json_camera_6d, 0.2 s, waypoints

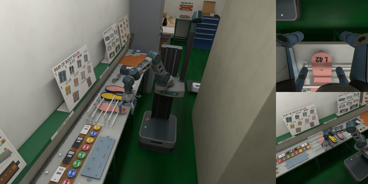R -87 133 1458, -5 83 56, -83 28 -48, 121, tips 0 -71 158, 70 0 158, 0 70 158, -71 0 157. Base. Camera 1855, 5 -82 -56
{"arm": {"position": [-0.087, 0.133, 1.458], "rotation": [0.555, 0.490, -0.672, -0.830, 0.275, -0.485], "gripper": 0.121, "thumb": [0.000, -0.071, 0.158], "index": [0.070, 0.000, 0.158], "middle": [0.000, 0.070, 0.158], "ring": [-0.071, 0.000, 0.157]}, "base": [0.000, 0.000, 0.000]}

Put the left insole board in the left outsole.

{"arm": {"position": [-0.092, 0.142, 1.466], "rotation": [0.555, 0.489, -0.673, -0.830, 0.275, -0.485], "gripper": 0.121, "thumb": [0.000, -0.071, 0.158], "index": [0.071, 0.000, 0.157], "middle": [0.000, 0.070, 0.158], "ring": [-0.071, 0.000, 0.157]}, "base": [0.000, 0.000, 0.000]}
